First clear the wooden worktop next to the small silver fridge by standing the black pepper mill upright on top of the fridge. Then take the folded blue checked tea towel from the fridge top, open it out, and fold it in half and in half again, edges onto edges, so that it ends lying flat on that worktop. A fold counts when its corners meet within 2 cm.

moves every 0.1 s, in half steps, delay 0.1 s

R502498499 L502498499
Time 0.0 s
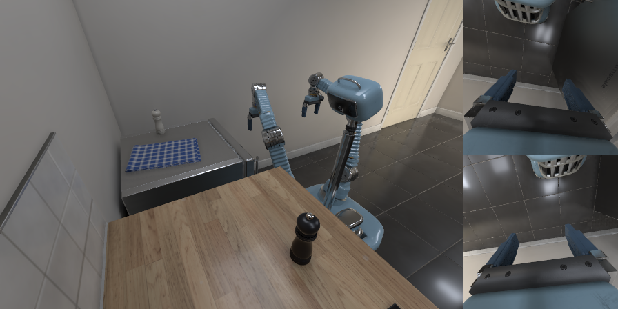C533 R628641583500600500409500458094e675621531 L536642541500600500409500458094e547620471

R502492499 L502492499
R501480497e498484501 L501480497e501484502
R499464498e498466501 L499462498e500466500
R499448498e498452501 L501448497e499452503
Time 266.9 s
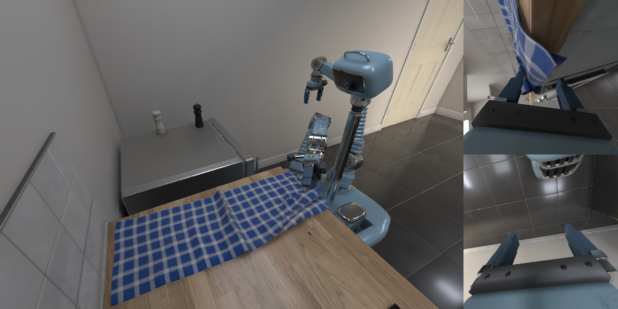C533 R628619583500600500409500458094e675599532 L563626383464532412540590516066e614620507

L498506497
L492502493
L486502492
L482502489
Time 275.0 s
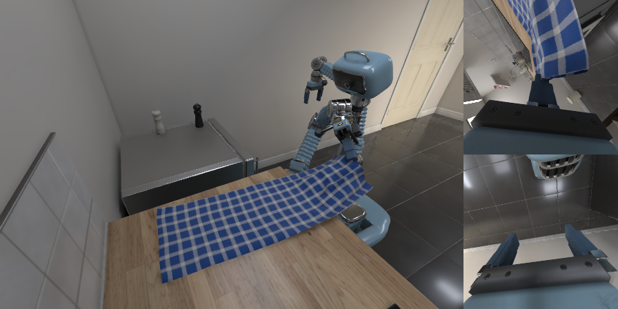C533 R628619583500600500409500458094e675599532 L599598392492539408566571524002e615621508

L560480520496488481500
L545486513496492486500
L526490506
hold
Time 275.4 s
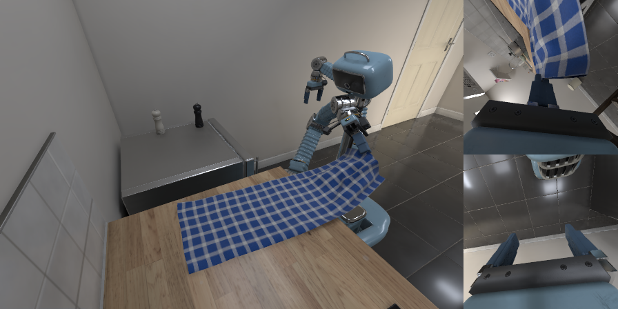C533 R628619583500600500409500458094e675599532 L610595396502537407572564527002e614623511

L501498497500498500500
hold
hold
hold
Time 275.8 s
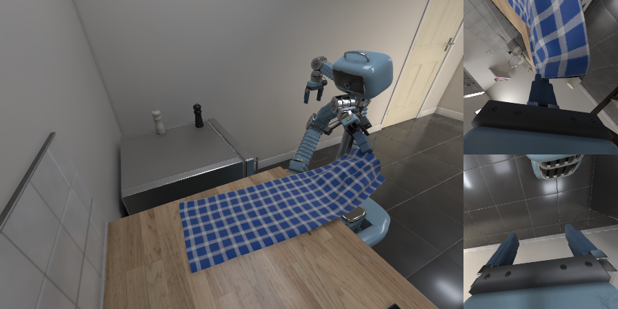C533 R628619583500600500409500458094e675599532 L610594396503536407572564527002e613624511

L481492488501502502500
L462484474502504503500
L435472456504506507500
L417464444506510510500
L404458433511516515500
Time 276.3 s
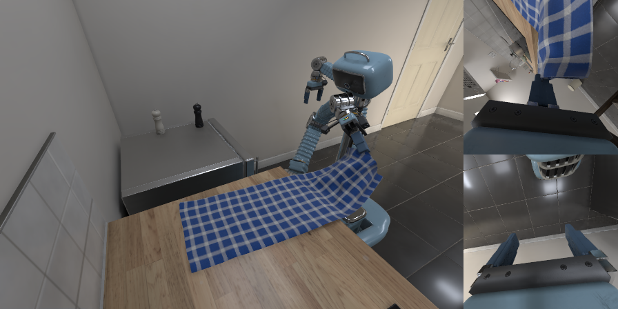C533 R628619583500600500409500458094e675599532 L602591391499538408570566527002e611616505

L397454430512524516500e505444405
L399452429514530520500e513450391
L401452433514532520500e511456383
L397456435516532520500
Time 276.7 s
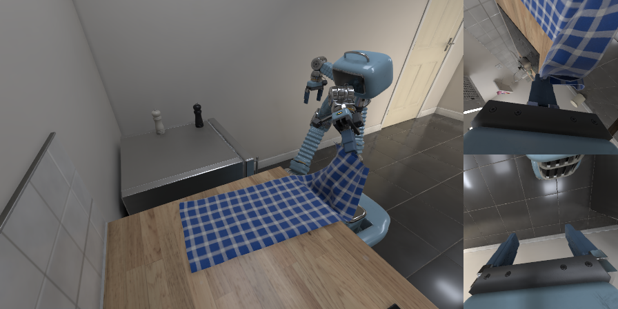C533 R628619583500600500409500458094e675599532 L585583379483544412567571523002e611608490

L394460437515530519500
L388468442512526516500e460464407
R499496498 L382478448510522513500e447468424
L378492457507516508500
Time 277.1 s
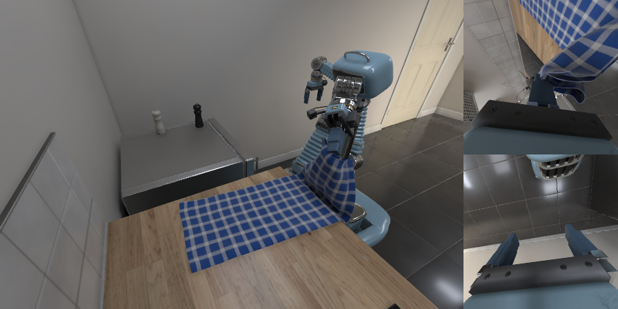C533 R628619583500600500409500458094e674599532 L565576368461550423562577518002e608600468

L378502464503510505500
L376508470502508503500
L377512474
L380516472503504501500
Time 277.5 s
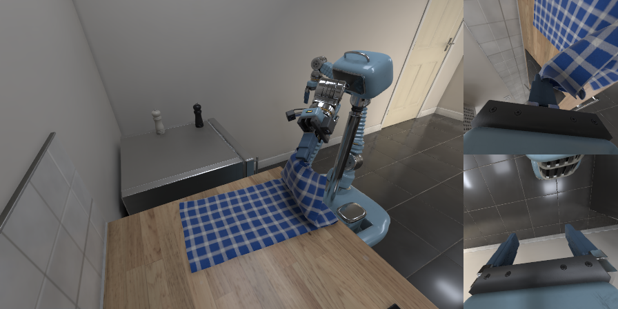C533 R628618583500600500409500458094e674599532 L541576361453551428560578516002e596596458

L385520474
L390528474502502499500
L395532475501500497500
L403538476500498496500
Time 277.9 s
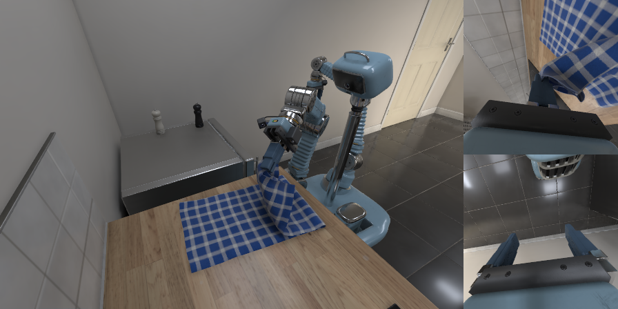C533 R628618583500600500409500458094e675599532 L519580356452552430561578516002e583593452

L408542477500496496500
L414546478500496496500
L415548477500494496500
L417546476500494496500
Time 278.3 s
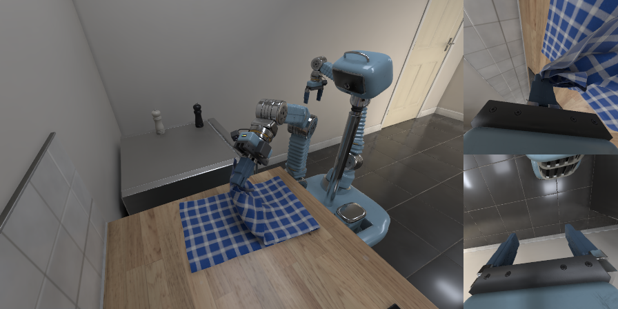C533 R628618583500600500409500458094e675599532 L498590351456555429563575518002e567593448

L418544478500494496500
L434536483500496496500
L454528488501498497500
L475512493
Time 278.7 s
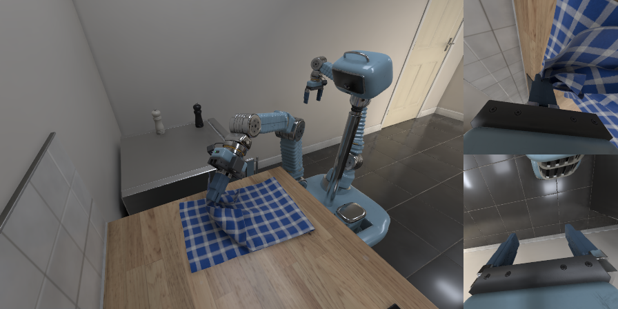C533 R628618583500600500409500458094e675599532 L484598347460556428565573521002e557595445

L491504496500500500500
hold
hold
L503496501
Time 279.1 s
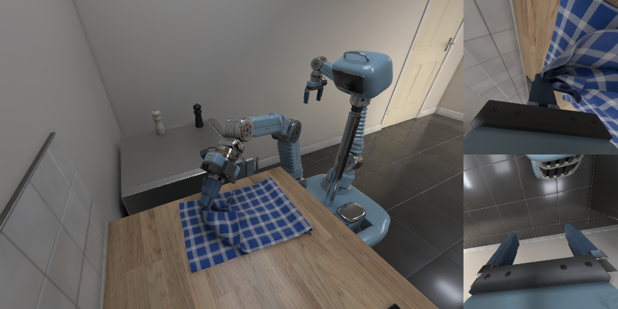C533 R628618583500600500409500458094e674599532 L481600346461556427565573521002e554596444

hold
hold
hold
L496504498501500495500
L489512497499498487500
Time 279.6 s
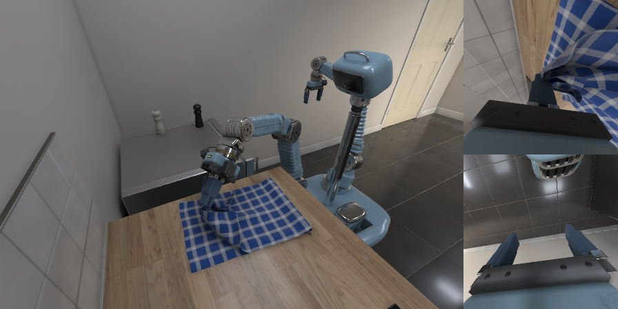C533 R628618583500600500409500458094e674599532 L481600347461556427565573521002e555596444

L478526499500496477500
L472534500498496469500
L467540498500496463500
L467540496500496463500
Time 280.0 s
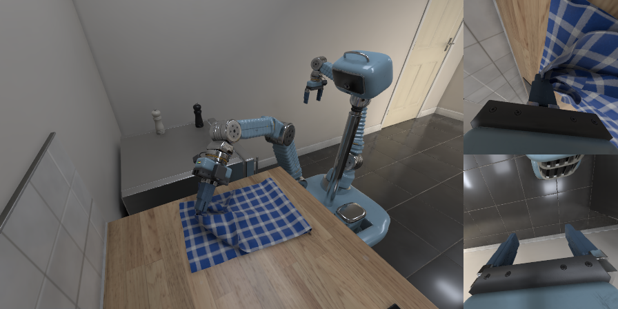C533 R628618583500600500409500458094e675599532 L477605347472562427576561522002e548598442

L473540493499496466500
L477536492498498469500
L483530494498498473500
L488520495499500482500
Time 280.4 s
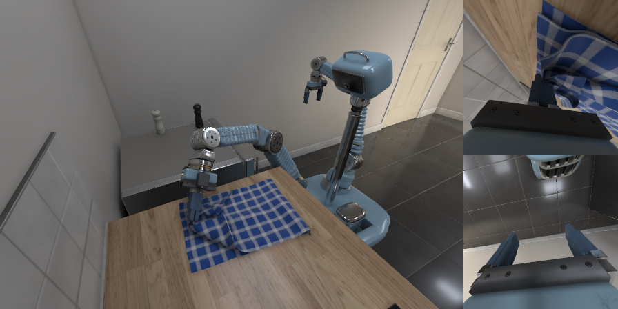C533 R628618583500600500409500458094e675599532 L471613346488566426587542524002e535604437

L495508496499500491500
hold
L502498499
hold
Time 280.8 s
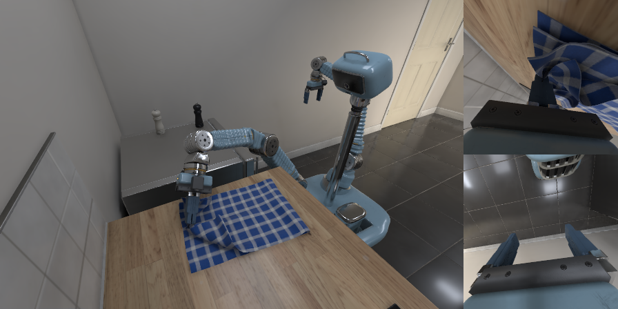C533 R628618583500600500409500458094e675599532 L469615345492566425590537524002e531607436

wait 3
L504496500
L505496501
hold
hold
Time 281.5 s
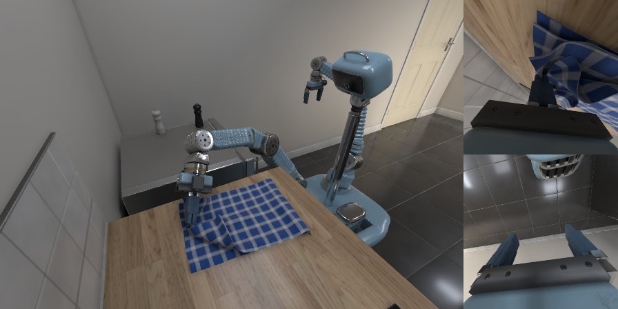C533 R628618583500600500409500458094e674599532 L470615345492566425590537524002e531607436

hold
hold
L497496495499500498512
L491494492499500498524
L483492491
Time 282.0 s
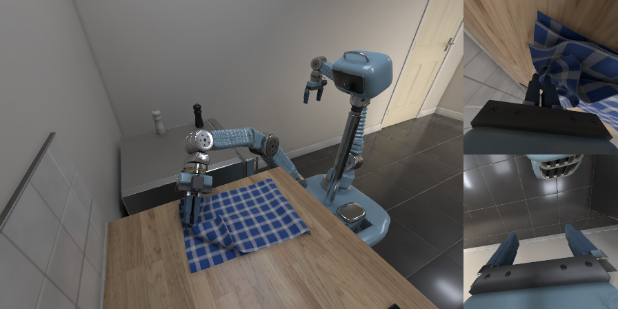C533 R628618583500600500409500458094e674599532 L469615345493566425590537523018e531607436

L483488491
L485488495498502504500
L490484494493506508504
L495470499490510510500
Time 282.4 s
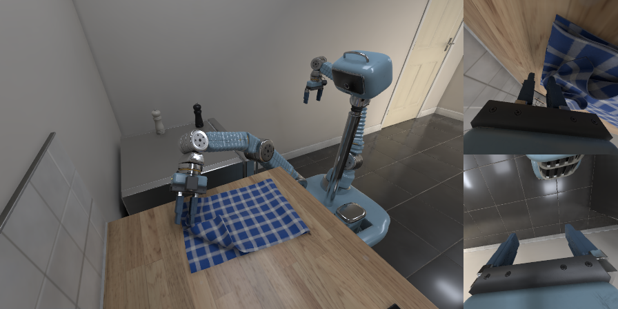C533 R628618583500600500409500458094e674599532 L466614344491565425590538522031e526612432

L501454502488512507505
L516446507492514498500
L537446511498514489500
L559458514504510479500
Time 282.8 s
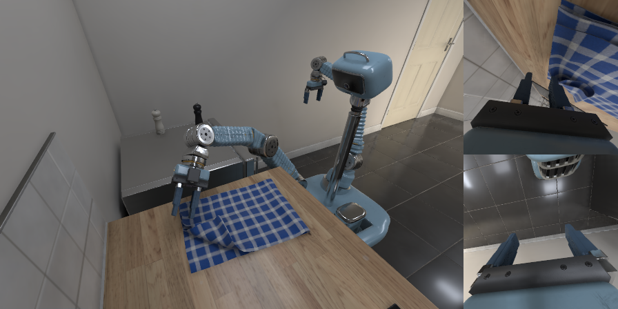C533 R628618583500600500409500458094e675599532 L466606344484560422590541513035e530608435

L574474515509508472504
L576486516510506469500
L573488513509506472500
L558490513508504477500
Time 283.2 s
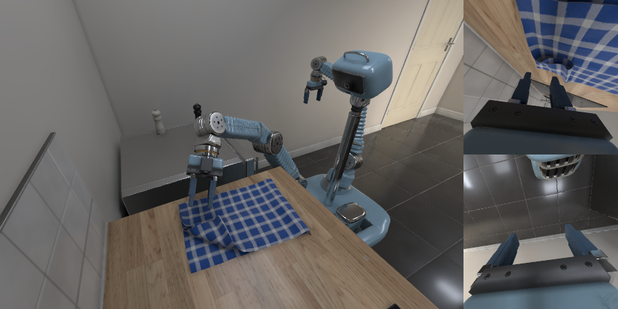C533 R628618583500600500409500458094e674599532 L479602347491566426597524509039e535605436

L542492508506502483500
L521496504
L510496501
hold
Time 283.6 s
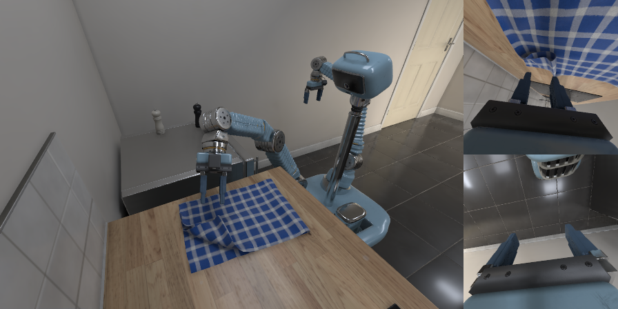C533 R628618583500600500409500458094e674599532 L486601349496569428599514508039e537604437

hold
hold
L503500498499506498503
L507504496495514496506
L509508495494524494500
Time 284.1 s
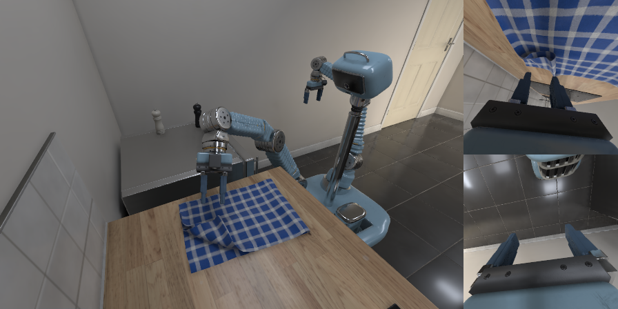C533 R628618583500600500409500458094e674599532 L486601349496569428599513507043e538603437

L510512494491532492503
L510516494490536490500
L512518493490540490503
L510518494490538490500
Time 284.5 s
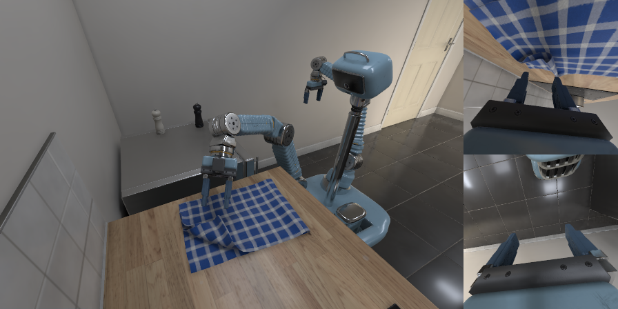C533 R628618583500600500409500458094e674599532 L488604348486565426599508488048e548598442

L510520494491534492500
L507530492494524494500
L503540489
L498544489500504500500
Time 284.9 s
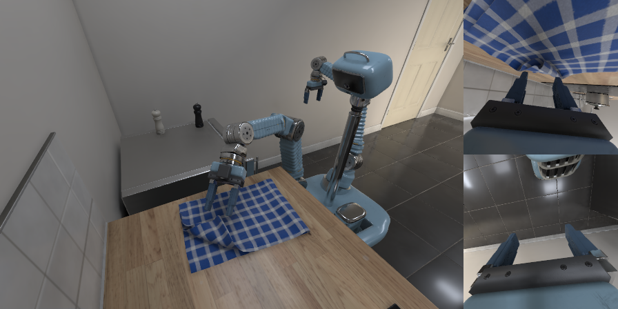C533 R628618583500600500409500458094e674599532 L489609347473562426594500465051e558595445

L498536492
L501520495
hold
hold
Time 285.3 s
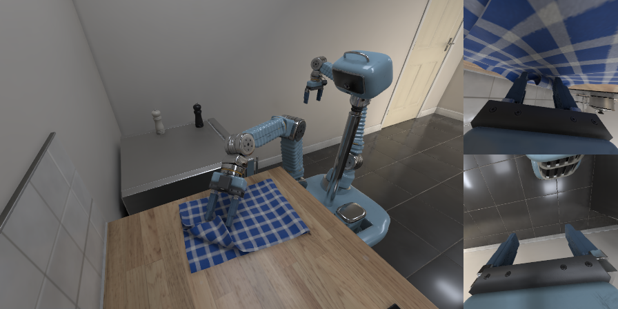C533 R628618583500600500409500458094e674599532 L488616345471562427593500464051e559595445

L502496499500500500488
hold
hold
hold
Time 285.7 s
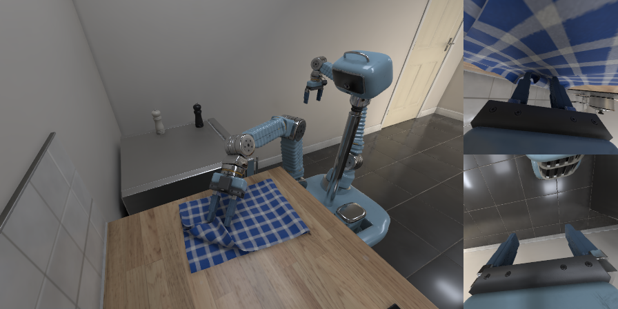C533 R628618583500600500409500458094e674599532 L489616345471562427593500464039e559595445

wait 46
L502498499500500500490
L502498499500500500490
L502498499500500500496
hold
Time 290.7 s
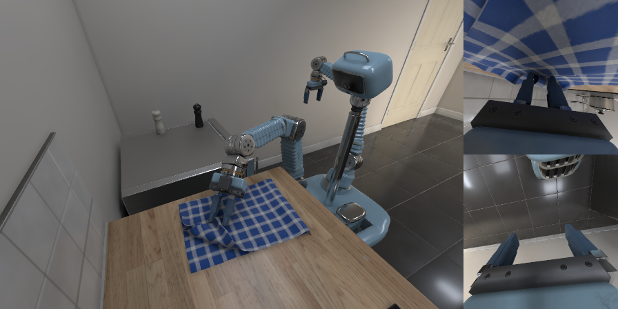C533 R628618583500600500409500458094e674599532 L489616345472562427593500464029e559595445

hold
hold
L503496501500500500490
L502496499500500500490
L502496499500500500497
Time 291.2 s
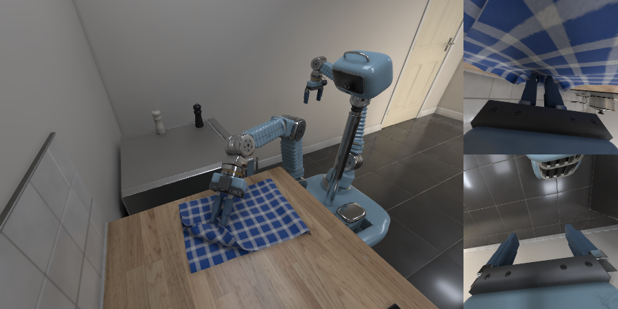C533 R628618583500600500409500458094e674599532 L489616345472562427593500464016e559595445

hold
L502498499
hold
L502498499500500500493
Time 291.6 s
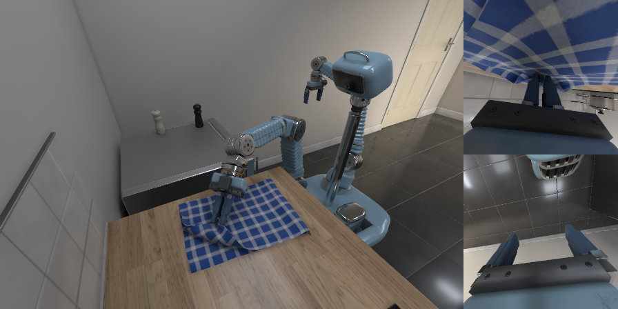C533 R628618583500600500409500458094e674599532 L489616345472562427593500464013e559595445

L502498499500500500493
L503498501500500500495
hold
hold
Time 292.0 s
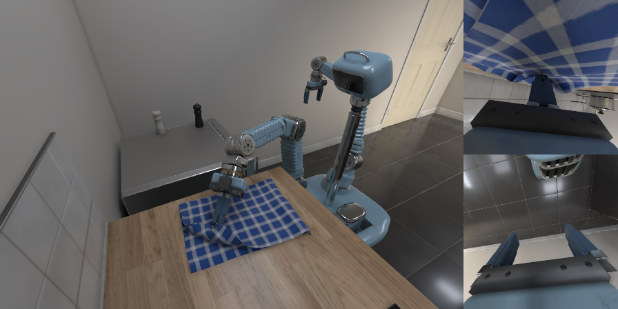C533 R628618583500600500409500458094e674599532 L489616345472562427593500464002e559595445

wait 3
L498484492
L494470482
L489458474
L488456468498500501500
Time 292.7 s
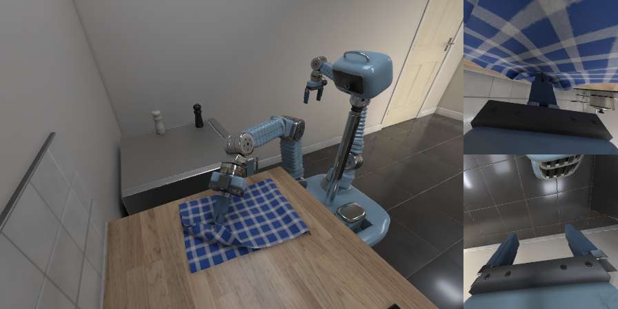C533 R628618583500600500409500458094e674599532 L488614344472562427593500464002e557595444

L486458460497500502500
L483464454495500503500
L480472449493500504500
L481482447490500503500
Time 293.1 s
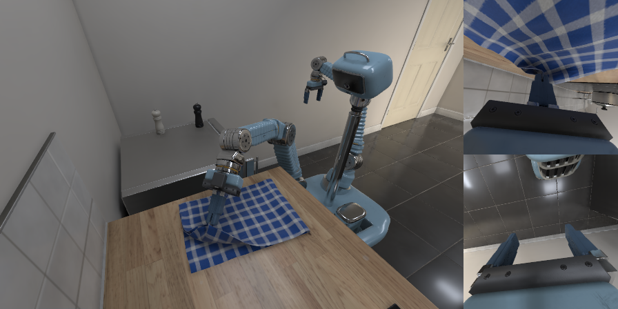C533 R628618583500600500409500458094e674599532 L485607337471561426593500464002e547599440

L481492444490500503500
L482502446490500503500
L485508451493500504500
L489508460493500504500
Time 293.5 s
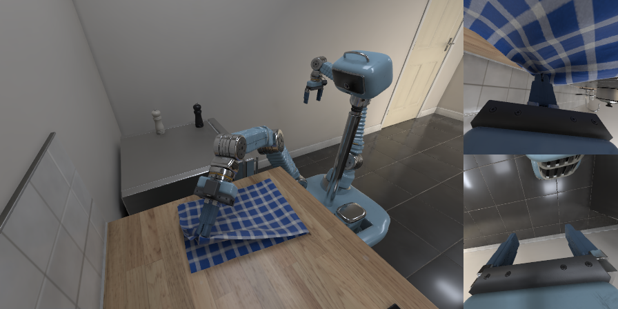C533 R628618583500600500409500458094e674599532 L481605327470556423593500464002e536605434

L494502478
L498498492
L502496499
hold
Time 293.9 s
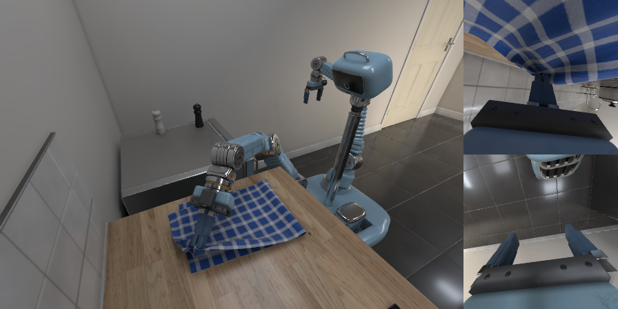C533 R628618583500600500409500458094e674599532 L479607322469553421593500464002e533608431

hold
L503502501500500500516
L503506501500500500538
L503506501
L504502502500500500530
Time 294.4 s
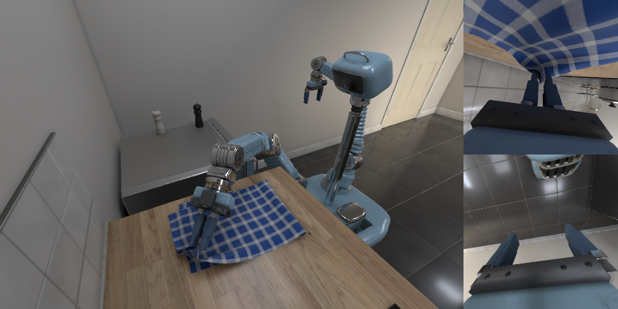C533 R628618583500600500409500458094e674599532 L479608322469554421593500464022e533607431

L505496504
L507490508
L509486516503500498500
L515482526508500498500
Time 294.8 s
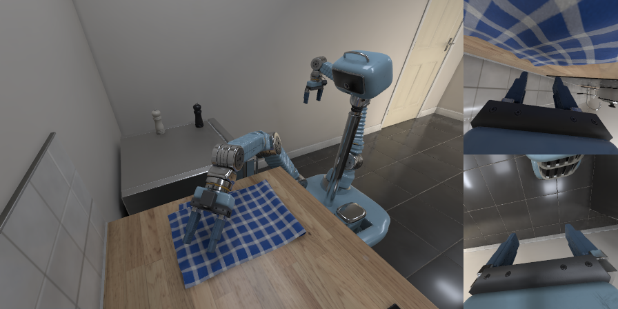C533 R628618583500600500409500458094e674599532 L479608322469553421593500464052e534606433

L519480537510500497500
L523478544511500496500
L520480542511500496500
L516484532510500497500
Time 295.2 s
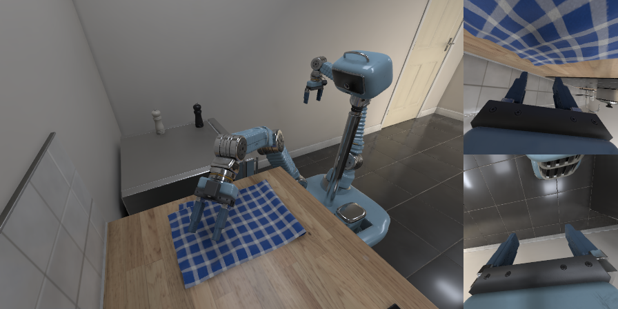C533 R628618583500600500409500458094e675599532 L482605329471558424593500464052e538604435

L510490517
hold
hold
L502498499
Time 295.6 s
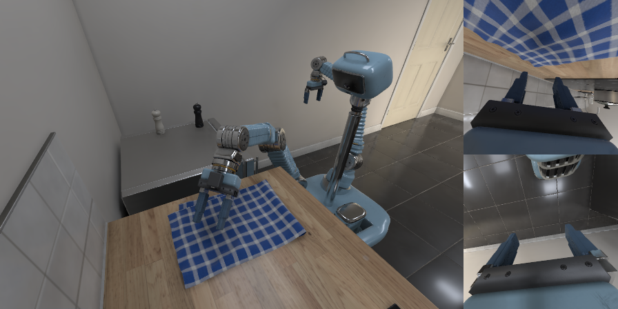C533 R628618583500600500409500458094e674599532 L484603333472562427593500463052e539603436

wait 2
L493498504500506500505
L483500507500514500516
L470504513500522500500
L461506516501530502511
